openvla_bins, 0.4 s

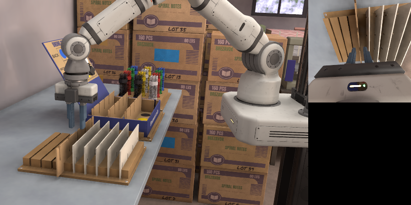R -224 63 983, -4 96 28, 98 9 -16, 22. Base. Camera 447, 4 -96 -28

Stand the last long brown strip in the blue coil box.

127 156 135 128 128 128 52 128 128 128
